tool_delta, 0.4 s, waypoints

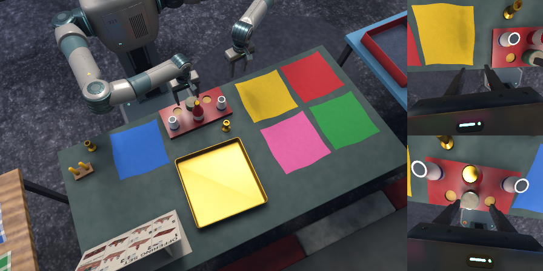R -130 1159 701, 1 100 -1, -91 0 -41, 90. L 114 1112 818, 0 100 0, -87 0 -50, 56. Base. Camera 1274, -4 92 40, 100 4 0

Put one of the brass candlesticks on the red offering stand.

R498657491500499501500 L588531500500500503501
